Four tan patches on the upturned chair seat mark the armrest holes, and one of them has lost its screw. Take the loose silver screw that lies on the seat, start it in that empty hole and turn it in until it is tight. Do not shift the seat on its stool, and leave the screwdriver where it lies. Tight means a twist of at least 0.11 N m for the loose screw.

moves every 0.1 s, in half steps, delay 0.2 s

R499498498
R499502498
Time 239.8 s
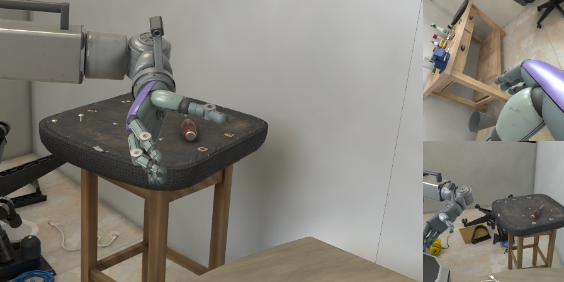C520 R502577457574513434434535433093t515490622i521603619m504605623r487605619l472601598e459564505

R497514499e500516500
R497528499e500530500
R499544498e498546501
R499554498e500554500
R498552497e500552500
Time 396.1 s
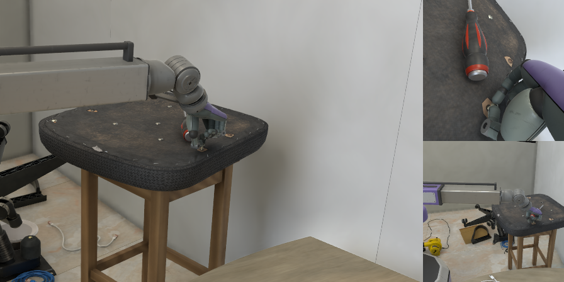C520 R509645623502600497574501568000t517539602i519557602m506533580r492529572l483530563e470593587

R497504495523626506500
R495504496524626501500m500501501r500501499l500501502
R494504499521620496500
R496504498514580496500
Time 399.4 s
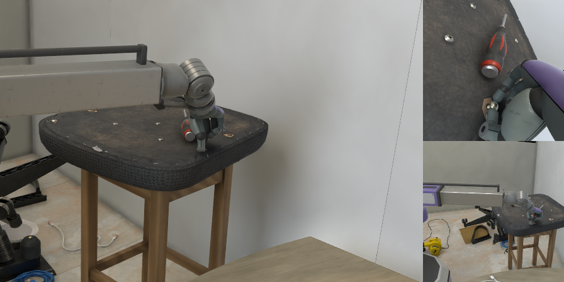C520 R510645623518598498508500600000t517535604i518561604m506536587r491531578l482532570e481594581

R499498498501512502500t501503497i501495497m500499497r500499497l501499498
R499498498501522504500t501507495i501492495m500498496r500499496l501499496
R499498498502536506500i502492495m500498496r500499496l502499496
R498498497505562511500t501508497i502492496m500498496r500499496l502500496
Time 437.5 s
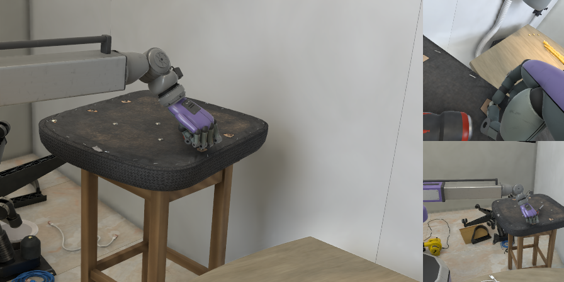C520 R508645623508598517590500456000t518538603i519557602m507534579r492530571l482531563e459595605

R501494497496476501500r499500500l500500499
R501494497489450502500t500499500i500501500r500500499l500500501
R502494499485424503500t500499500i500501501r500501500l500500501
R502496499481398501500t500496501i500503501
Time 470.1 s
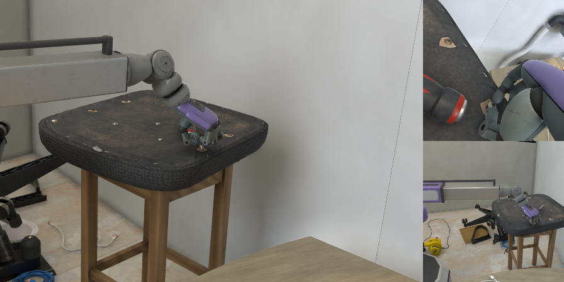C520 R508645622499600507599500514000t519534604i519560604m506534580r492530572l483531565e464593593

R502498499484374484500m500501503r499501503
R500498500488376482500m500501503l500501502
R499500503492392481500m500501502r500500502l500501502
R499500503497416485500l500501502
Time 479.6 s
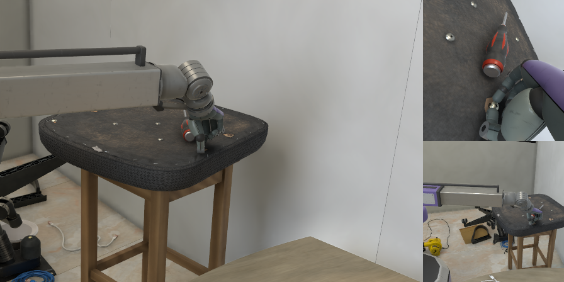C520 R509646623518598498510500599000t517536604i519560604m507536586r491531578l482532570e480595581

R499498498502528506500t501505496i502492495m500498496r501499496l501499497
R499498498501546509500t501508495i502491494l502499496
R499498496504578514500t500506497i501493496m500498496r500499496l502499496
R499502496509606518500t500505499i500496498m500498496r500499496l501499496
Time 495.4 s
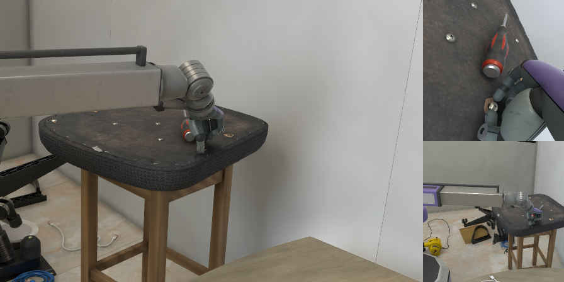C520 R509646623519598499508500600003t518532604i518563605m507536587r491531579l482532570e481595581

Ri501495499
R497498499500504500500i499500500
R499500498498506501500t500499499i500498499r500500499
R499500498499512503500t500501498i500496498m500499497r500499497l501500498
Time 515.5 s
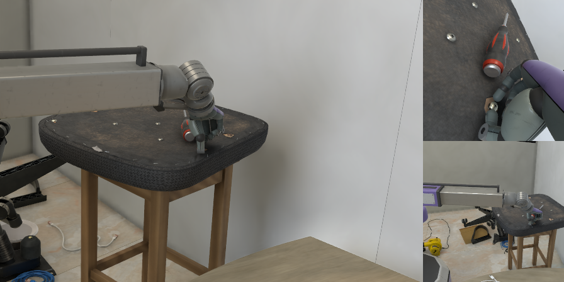C520 R509646623518598498508500600000t517535604i518561605m506536586r491531578l482532570e480595581

R499500498501506502500t500499499i500498499
R499500498501510502500t501501498i501496498m500499498r500499497l501500499
R499500498501522504500m500498496r500499496l501499497
R499500498502536506500t501504498i501496498m500498496r500499496l501499497
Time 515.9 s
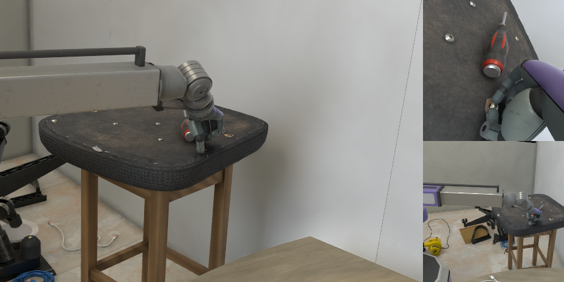C520 R509646623517598498512500599000t517535604i519559604m506536586r491531578l482532570e480595581

R499500496505562511500m500499496r500499496l501499497
R499500496508592516500r500499496
R499500496512614518500m500500498
R498502497516624516500l501500499
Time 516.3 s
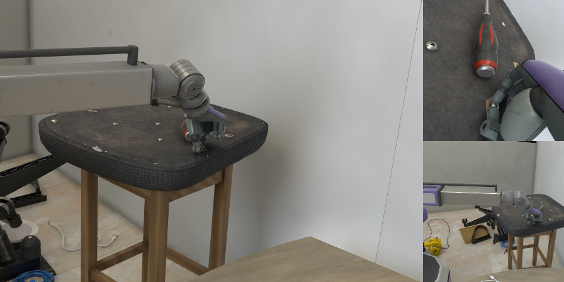C520 R508646623506600496558500582000t518537602i520557602m506534581r491530573l482531565e474595584

R498502494519628511500
R497502495522626507500
R497504495524628503500
R497504495525628498500
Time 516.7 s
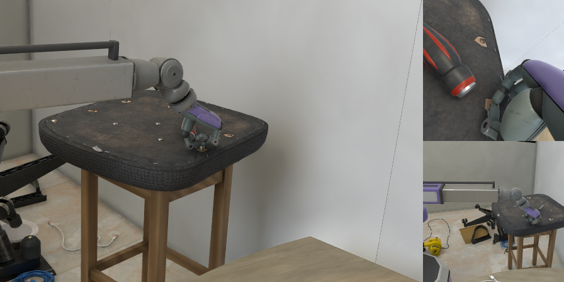C520 R508646623498600506598500522000t518538602i520557602m506534580r492529573l483531565e463595593

R496502493518602495500
R497502495509556496500
hold
hold
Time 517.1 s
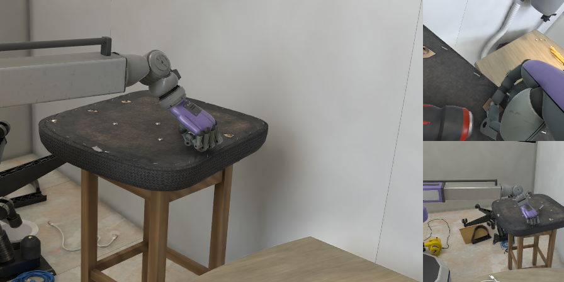C520 R508646623508598518590500457000t519538602i520557602m506534580r492529572l483531564e459596605

hold
R497500495498498501500t499501500r500501499l501500501
R497498495498494501500t499498502i499501501m500500502r500501502l500501502
R497496495498486501500t499495502i499505502m500501505r500501503l500501504
R499496496497474502500t499494502i499506502m500501505r500501503l499502504
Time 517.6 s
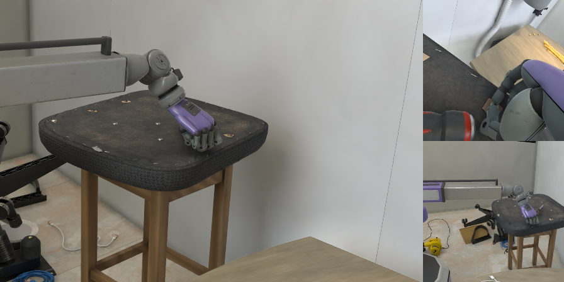C520 R508646623508598517590500457000t519538603i520557603m506534581r492530573l483531565e459596605

R501494497491450504500i499506502m500501503r500501503l500501502
R502492499485424503500t500498500m500501502l500501502
R502492499481398501500
R503496501478382496500t500500499l500500502
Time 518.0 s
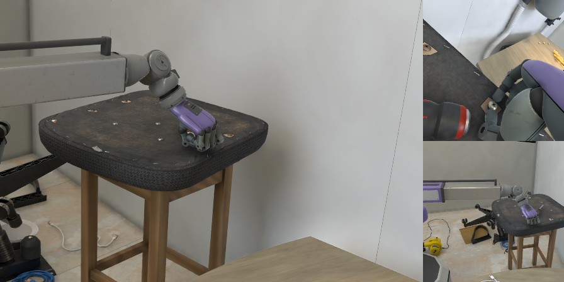C520 R508646623503599514598500479002t518532605i518563605m506535585r492531577l482532568e461595599

R503498501477374491500i500499500
R503498501479372487500
R503498501484374484500
R501500502488376482500
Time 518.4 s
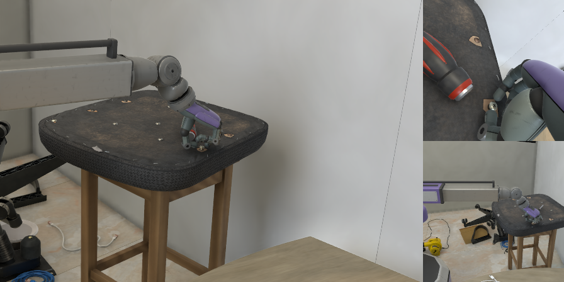C520 R508646622501600498584500554003t518532604i518564605m506536586r492531578l482532570e468594588

R498500501493394483500
R500500500497416485500
R500500500499450491500
hold
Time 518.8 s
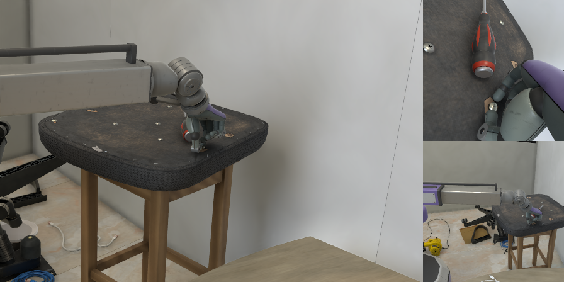C520 R509646623516599496523500597003t518532604i518563605m506536586r492531578l482532570e479594582

hold
hold
R497500499t499503500i500497499
R497500499501502502500t500505500i501495499
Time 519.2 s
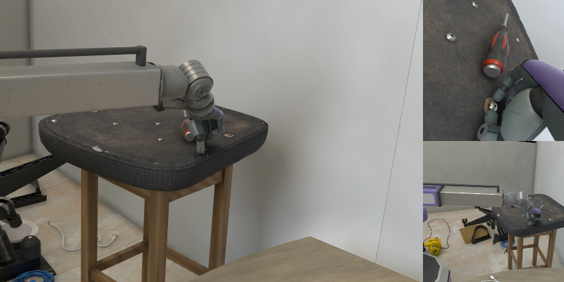C520 R509646623519598498508500600003t518532604i518563605m506536586r492531578l482532570e480595581

R499500498501504502500
R499500498500506500500t500503500i500496499
R499500498500508500500t500499499i500499499
R499500498501514502500t500501498i500496498m500499498r500499498l501499499
R501500497502528506500i501497498m500499496r500499496l501499497
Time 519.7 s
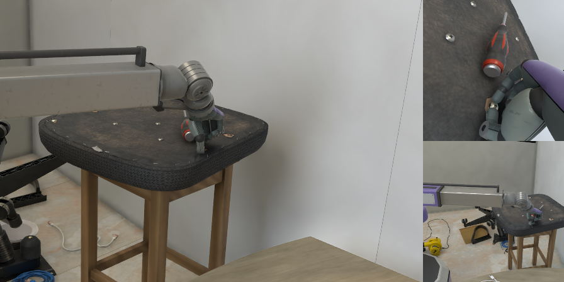C520 R509646623518598498512500599000t517535604i519559604m506536586r492531578l482532570e480595581

R501498497501546509500t501503499i501496499m500498496l501499496
R499498496504578514500m500499496r500499496
R498500497511606517500r500499497l501500498
R497502495517622518500t500502499r500500497
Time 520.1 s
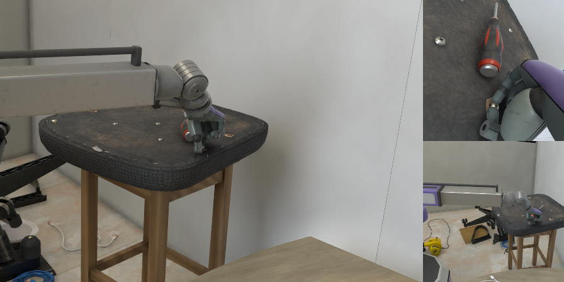C520 R509646623512599495534500594000t518536603i519558603m507535583r492530575l482531567e475595583

R497504495519626514500t500503499i500496499m500500499
R497504495521626510500
R497504495522626504500
R496504493524628501500
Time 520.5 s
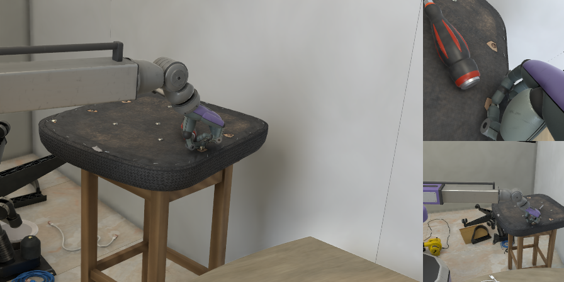C520 R508646623499600504595500532000t518538602i519557603m507534580r492530572l482531565e464595592

R494504494522620497500
R495504496514580496500
R498504497505538497500
hold
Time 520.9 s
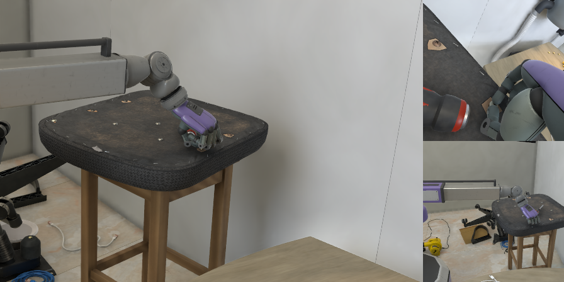C520 R508646623507598517593500463000t518538603i519557603m507534580r492530572l482531565e459596604

hold
hold
R498500497498496501500t499501499i500498499
R498498497498492501500t500500501i500499500r500500501
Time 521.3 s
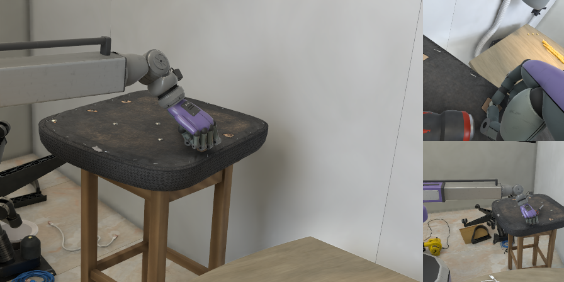C520 R508646623509598517589499455000t518538603i519556603m507534580r492530572l482531565e459596605

R499496498497484502500t500499500i500501500r500500501
R501496497495474503500r500500499
R501494497491450504500t500498500i500501500r500500499
R501492497485424503500t500498500i500502500
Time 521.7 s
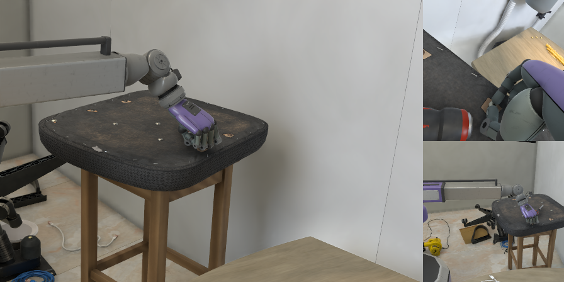C520 R508646623506599516593500464000t519537603i519557603m507534580r492530573l483531565e459596603

R502492499481398501500t500495501i499505501
R503494501479382497500i499506501m500501503r500500502l500501502
R503498501478374493500t499498500i499504501m500501504r499501503l500500504
R501500502479374487500m500501505
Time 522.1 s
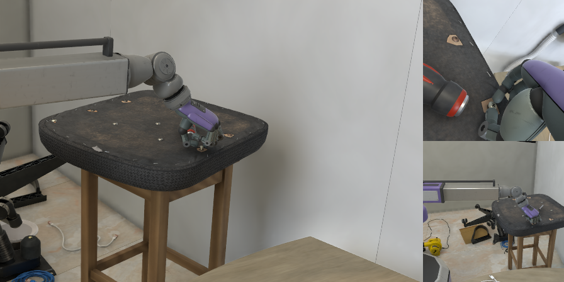C520 R508645622499600504597500525001t519533604i519562604m507535581r492530573l482531565e464594593

R501500502483372482500t499500500m500501503r499501503l500501504
R500500500488374482500m500501503
R500500500493392483500
R500500500497416485500
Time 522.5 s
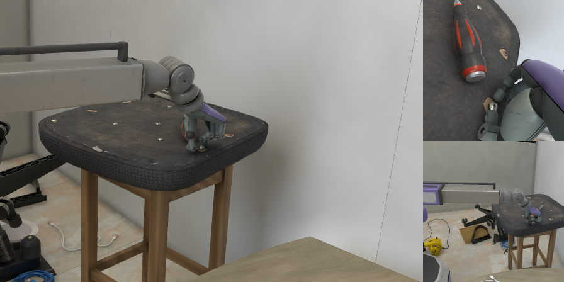C520 R509646622510599494546501589002t517532604i518563604m507536586r491532578l482532569e474594584

R498500501499452491500
R500500500501478497500
hold
hold
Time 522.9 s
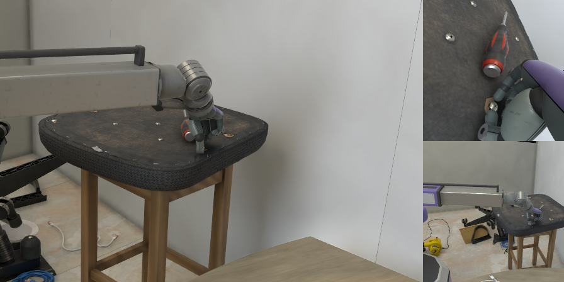C520 R509646623519598498508500600003t517532604i518563604m507536587r491532578l482532570e480595581

hold
R497498499500502500500t500503500i500497500
Rt500505500i500496500
R499500498500502500500i501496500
R499500498500502500500i501496499
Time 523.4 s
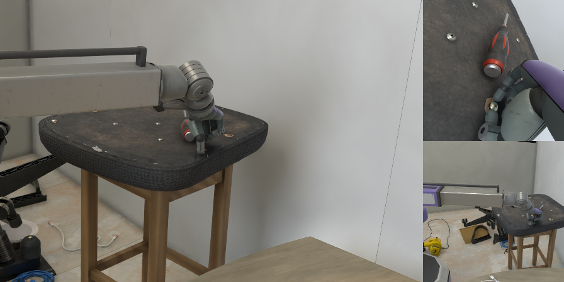C520 R509646623519598498508500600000t517534604i518561604m507536587r491532578l482532570e480595581

Rt500497500i500499500
R499500498500504500500t500501498i500496498m500500499r500499499l501500500
R499500498501504502500m500499496r500499496l501500498
R501500497501506502500t501503498i501496498m500498496l501499497
